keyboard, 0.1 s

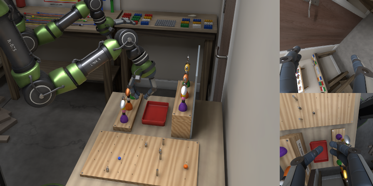R 0 666 1040, -7 100 2, -98 -7 20, 16, tips 0 -17 146, 12 16 146, -12 16 147. L -81 600 1487, 76 56 33, -52 83 -22, 126, tips 0 75 145, 12 -74 147, -12 -74 147. Base. Camera 826, -1 53 85, 100 1 0

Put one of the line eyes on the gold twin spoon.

R> d3 f13 s18 e3
